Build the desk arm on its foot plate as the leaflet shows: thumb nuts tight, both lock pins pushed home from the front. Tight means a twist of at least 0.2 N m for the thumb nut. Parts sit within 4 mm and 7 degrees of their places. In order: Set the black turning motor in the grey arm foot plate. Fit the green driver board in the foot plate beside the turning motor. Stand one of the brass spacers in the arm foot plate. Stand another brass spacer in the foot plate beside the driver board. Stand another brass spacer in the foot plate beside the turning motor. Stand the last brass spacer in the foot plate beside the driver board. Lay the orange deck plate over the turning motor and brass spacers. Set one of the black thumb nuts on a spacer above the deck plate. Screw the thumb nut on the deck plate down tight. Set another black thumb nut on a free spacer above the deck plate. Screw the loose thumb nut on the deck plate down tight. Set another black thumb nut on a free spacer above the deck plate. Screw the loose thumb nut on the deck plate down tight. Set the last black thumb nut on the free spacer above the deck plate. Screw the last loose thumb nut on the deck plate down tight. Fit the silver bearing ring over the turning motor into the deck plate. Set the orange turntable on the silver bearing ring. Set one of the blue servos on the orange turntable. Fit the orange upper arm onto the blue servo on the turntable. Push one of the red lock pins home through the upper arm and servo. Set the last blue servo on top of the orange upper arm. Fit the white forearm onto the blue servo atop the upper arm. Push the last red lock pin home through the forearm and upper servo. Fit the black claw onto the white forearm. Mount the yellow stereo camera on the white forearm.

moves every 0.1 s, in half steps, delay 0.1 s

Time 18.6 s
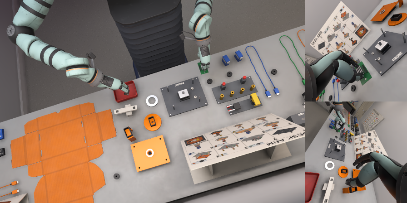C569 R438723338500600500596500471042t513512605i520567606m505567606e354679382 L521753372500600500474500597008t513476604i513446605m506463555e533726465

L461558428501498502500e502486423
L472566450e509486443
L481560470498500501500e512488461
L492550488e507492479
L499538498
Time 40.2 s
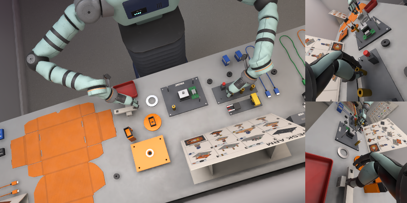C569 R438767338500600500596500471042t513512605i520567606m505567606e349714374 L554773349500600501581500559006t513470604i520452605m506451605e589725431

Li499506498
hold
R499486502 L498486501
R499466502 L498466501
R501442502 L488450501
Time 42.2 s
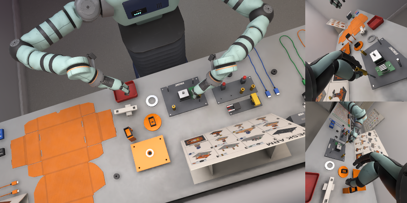C569 R438723338500600500596500471042t513512605i520567606m505567606e349690372 L517756343500600501585499552005t512470604i520452605m505451605e580721411

L505510509493500504500
L501510504
L501512502
L500514500
L499518502
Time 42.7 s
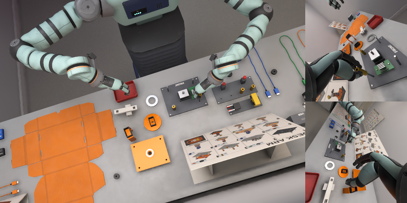C569 R438723338500600500596500471042t513512605i520567606m505567606e349690372 L518760344497600495585505552005t512470604i520452605m505451605e581725415

L501524502
L501530502
L499534502
L501532502
L501528502
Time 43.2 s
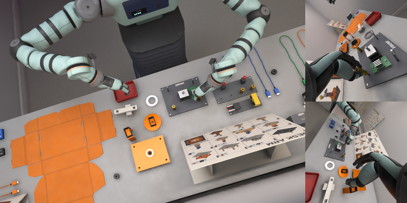C569 R438723338500600500596500471042t513512605i520567606m505567606e349690372 L518768344497600496585505552005t512470604i520452605m505451605e580729416

L501518502
L501510502
L501504502
hold
hold
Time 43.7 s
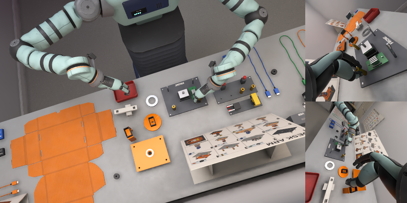C569 R438723338500600500596500471042t513512605i520567606m505567606e349690372 L518773344497600495585505552005t512470604i520453605m505452605e579732417

L501500502t501494498i499503499m500503498
Lt501500500i500500501m500501500
Lt500501500i500499500m500499500
Lt500501500i500498500m500498500
Lt500502500i500498499m500497500
Lt500503500i500497500m500497500
hold
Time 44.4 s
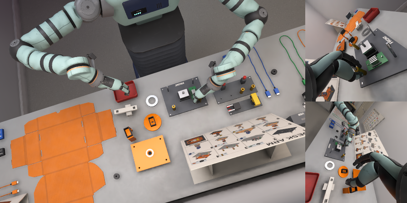C569 R438723338500600500596500471042t513512605i520567606m505567606e349690372 L518773343497600496585505552011t512472604i521450605m505449605e579732417

Lt500501500i500498500
L501484502t500501500i500498500m500499500
L501462502e503488495
L512442505500498500500t500505500i499495500m501495500e512476497
L531430508502496499500
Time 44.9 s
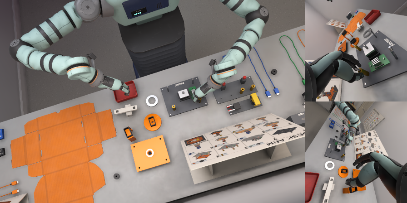C569 R438723338500600500596500471042t513512605i520567606m505567606e349690372 L518768344497600495585505552016t512475604i521447605m505447605e579731417

L561444512504496499500
L596472517504496499500
L615492520504494499500
L620498523503494497500
L618498521503496497500
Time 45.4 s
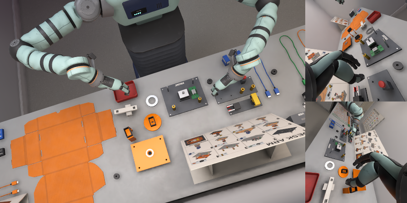C569 R438723338500600500596500471042t513512605i520567606m505567606e349690372 L542759347499600498583502556024t512479604i520443605m506442605e588721426

L613498519503496497500
L590506517501496498500
L553520510502496499500
L524520506
L507508504
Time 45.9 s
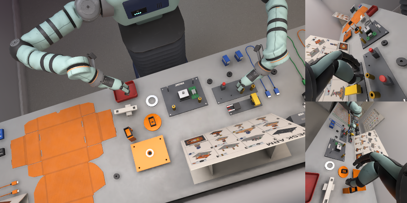C569 R438723338500600500596500471042t513512605i520567606m505567606e349690372 L565762351499600500581500559024t512479604i520443605m506442605e592717435

L499500502499500498500
hold
hold
L499512502
L499528504
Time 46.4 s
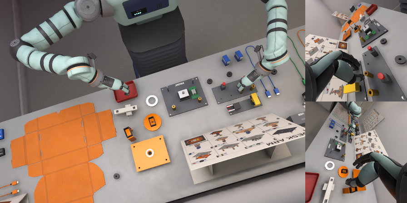C569 R438723338500600500596500471042t513512605i520567606m505567606e349690372 L565763352500600500581500559024t512479604i520443605m506442605e592718436

L499532504
L499532502t500497500i500502500m500503500
L501526502t500495500i500505500m500505500
L499516502m500505500
L499506502t500496500i500505500m500505500
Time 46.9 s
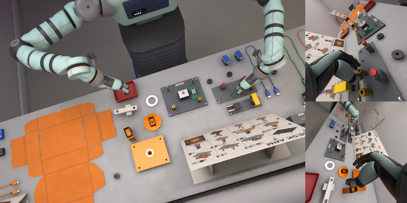C569 R438723338500600500596500471042t513512605i520567606m505567606e349690372 L566772352500600500581500559018t512476604i520446605m506446605e591722436

Lt500496500i500505500m500505500
Li500505500m500505500
Lt500496500i500505500m500505500
Lt500501500i500505500m500501500
Lt500497499i500501499m500502499
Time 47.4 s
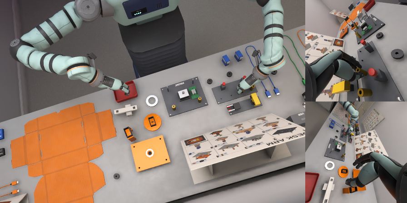C569 R438723338500600500596500471042t513512605i520567606m505567606e349690372 L565773352500600500581500559009t512473605i520452606m506451606e591723436

Lt501491497i499503498m499504497
Lt502486496i499503498m499505497
Lt501490497m500504498
hold
Li499505499
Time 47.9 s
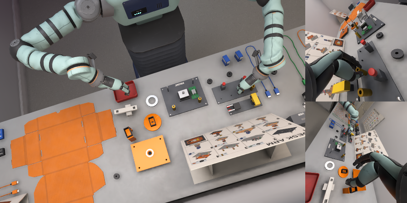C569 R438723338500600500596500471042t513512605i520567606m505567606e349690372 L566773352500600500581500559006t513471604i520452605m505452605e591723436

hold
hold
L499472502
L494448502
L470436504
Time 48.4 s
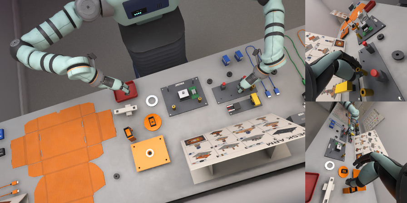C569 R438723338500600500596500471042t513512605i520567606m505567606e349690372 L565769352500600500581500559006t513471604i520452606m506452605e591722436

L440432506500502500500
L410436506500504500500
L392444507501504502500t501490497i499506498m499505498
L384458509501504502500t501488496i499507497m499506497
L380468510501504502500
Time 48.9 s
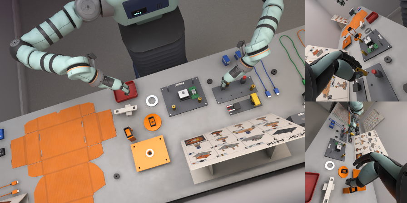C569 R438723338500600500596500471042t513512605i520567606m505567606e349690372 L544753353501600500582499557006t513471604i520452606m505452605e592715433

L378480509501504502500i498506497
L376490509500504500500
L374494510501504502500e457526429
L374494510501504502500e448528425
L376494509
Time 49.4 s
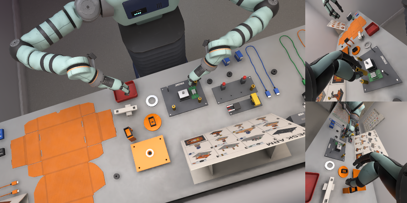C569 R438723338500600500596500471042t513512605i520567606m505567606e349690372 L510750355501600501584499554006t513471604i520452605m505452605e585717416

L380496510498504501500
L395502510
L417510508499502502500
L452524505
L482532503
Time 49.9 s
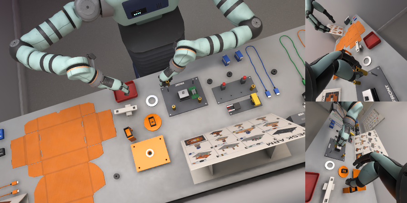C569 R438723338500600500596500471042t513512605i520567606m505567606e349690372 L482752357501600500585499552006t513471604i520452605m505452605e569722398

L499520502
Lt500492497i499505498m500503499
hold
hold
L504500507496500501500t501492498
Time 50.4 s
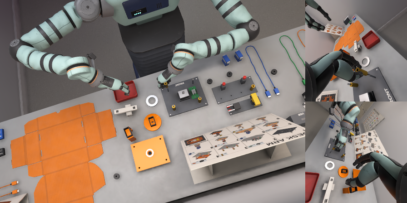C569 R438723338500600500596500471042t513512605i520567606m505567606e349690372 L481756357500600500585500552006t512471604i520453605m505452605e567725398

L507502511493500504500
L506506507
L503512503
L501514502
L501514502
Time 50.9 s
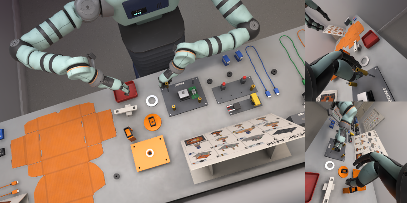C569 R438723338500600500596500471042t513512605i520567606m505567606e349690372 L481759358498600497585503552006t512471604i520453605m505452605e568728401

L501518502
L501524502e494524510
L501530504e493528512
L501534504
L501532502
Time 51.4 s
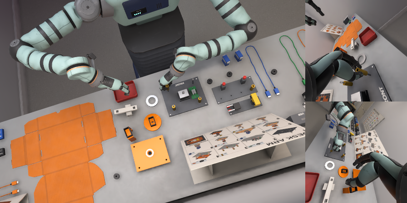C569 R438723338500600500596500471042t513512605i520567606m505567606e349690372 L481766358499600497585503552006t512471604i520453605m505452605e567733403

L501526502
L501518502
L501512502
hold
hold
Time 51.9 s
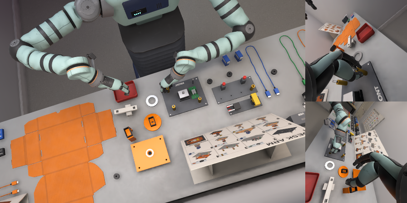C569 R438723338500600500596500471042t513512605i520567606m505567606e349690372 L481772358498600497585503552006t512471604i520453605m505452605e566737406

hold
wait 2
L503500503
hold
Lt502491497
Lt502489496m500505498
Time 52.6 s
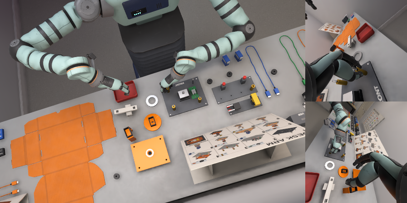C569 R438723338500600500596500471042t513512605i520567606m505567606e349690372 L481773358499600497585503552006t512471604i520452605m505452605e566737406

Lt502488496i499506498
L502498501i499507498m500506498
Lt501494498i499504499m500503499
Lt500501500i499500500m499500500
Li499499500m500499500
Lt500502500i500498500m500498500
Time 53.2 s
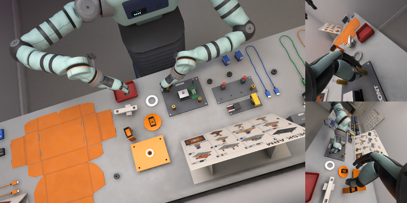C569 R438723338500600500596500471042t513512605i520567606m505567606e349690372 L482772358499600497585503552007t513471604i520452605m505452605e566737406

Lt500502500i500498500m500498500
Lt500503500i500498500m500497500
Lt500502500i500498499
hold
hold
Li500499500m500498499
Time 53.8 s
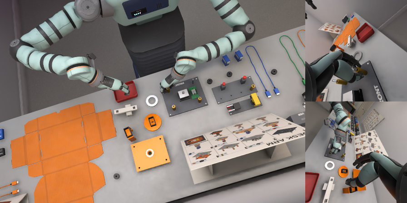C569 R438723338500600500596500471042t513512605i520567606m505567606e349690372 L482773358499600497585503552014t512474604i520448605m505448606e566737406

L501484502i500499501m500498500
L501460502i500499501
L517442502t500505500i500495500m500496500
L544434502502498499500i500496500
L577448500
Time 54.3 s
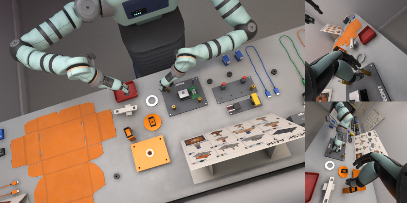C569 R438723338500600500596500471042t513512605i520567606m505567606e349690372 L483765358499600497585503552018t512475604i520446605m505445605e568733404

L608476499502498499500e564468557
L626492498
L630498497502496499500
L630500497
L629498495501498498500
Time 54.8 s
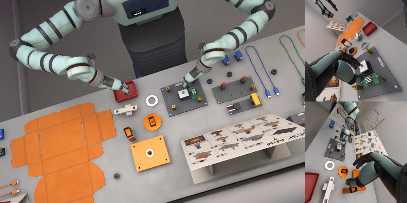C569 R438723338500600500596500471042t513512605i520567606m505567606e349690372 L512759357499600498584502555024t512479604i520443605m505442605e585722419

L628498496501496498500
L628498498
L628498498502498499500
L628498498501496498500
L626498496501496498500
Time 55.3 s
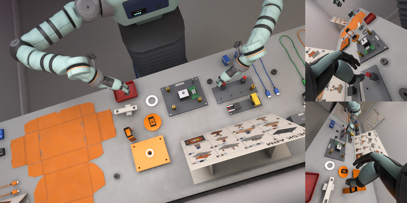C569 R438723338500600500596500471042t513512605i520567606m505567606e349690372 L548759356499600499583501556024t512479604i520443605m505442605e593714436

L621498496
L597506498501498498500
L560520500
L527522501
L507510502
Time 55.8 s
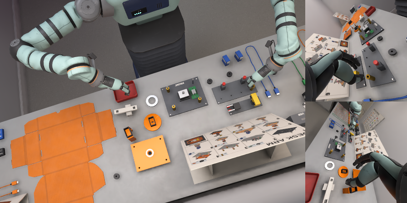C569 R438723338500600500596500471042t513512605i520567606m505567606e349690372 L576761355499600500581500558024t512479604i520443605m505442605e594713439

hold
hold
hold
hold
L496496501
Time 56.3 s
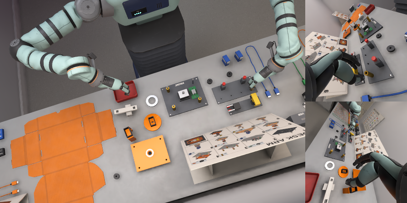C569 R438723338500600500596500471042t513512605i520567606m505567606e349690372 L577763355500600500581500558024t512479604i520443605m505442605e594714438

hold
L498496501
hold
hold
L499514504
L500530506
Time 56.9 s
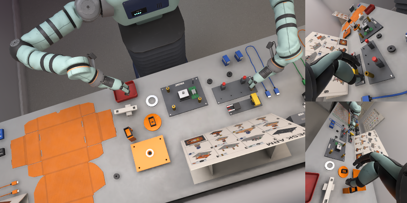C569 R438723338500600500596500471042t513512605i520567606m505567606e349690372 L577763355500600500581500558024t512479604i520443605m505442605e594714438

L499534504
L499534502t500498501i500503500m500502500
L499526502t500496500i500505500m500505500
L499516502i500505500
L499508502t500495500i500505500m500505500
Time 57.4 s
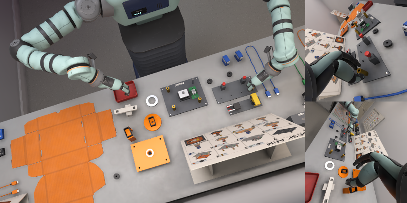C569 R438723338500600500596500471042t513512605i520567606m505567606e349690372 L577772355500600500581500558019t512477604i520446605m505445605e593718438

Li500505500m500505500
Lt500497500i500505500m500505500
Lt500496500i500506500m500505500
Lt500496500i500506500m500505500
Lt500498499i499502499m500501499
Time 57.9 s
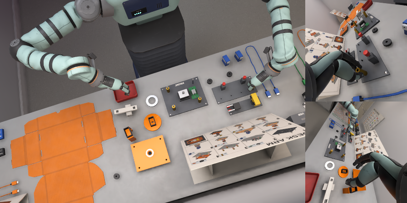C569 R438723338500600500596500471042t513512605i520567606m505567606e349690372 L577773355500600500581500558008t512473605i521453606m505452606e593719438

Lt501493498i499503498m500502498
Lt502487496i498505497m500504497
Lt502486495m500505497
Li498507498m500506498
hold
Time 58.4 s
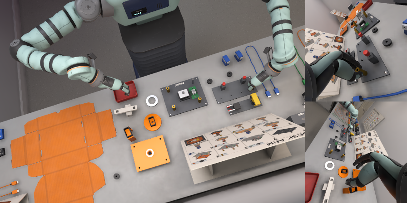C569 R438723338500600500596500471042t513512605i520567606m505567606e349690372 L577773355500600500581500558006t513471604i520453605m505452605e593719438

Lt501489496m499507497
Li498508497
L499492502
L499474502
L496452501
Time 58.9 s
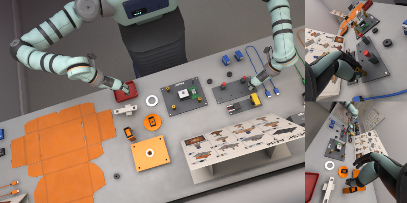C569 R438723338500600500596500471042t513512605i520567606m505567606e349690372 L577772355500600500581500558006t512471604i519453606m504453605e593719438

L474434505501506502500
L449428510501512502500
L421432514500516500500
L401440517500522500500
L389456520500522500500
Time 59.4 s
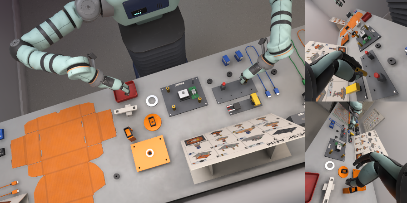C569 R438723338500600500596500471042t513512605i520567606m505567606e349690372 L564755357500600500586500550006t512471604i519453606m504453605e595711439

L383470520501522502500
L381484520501522502500
L379492521501520502500
L379494521501520502500
L384496522501520502500
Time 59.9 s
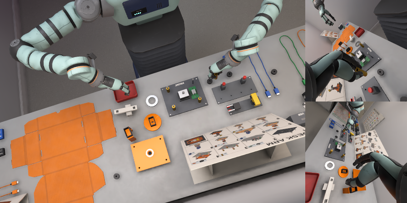C569 R438723338500600500596500471042t513512605i520567606m505567606e349690372 L532750362501600500595499532006t512471604i519453606m504453605e593712431

L400504519499518502500
L421512516499514502500
L453524511
L481530505
L497518503
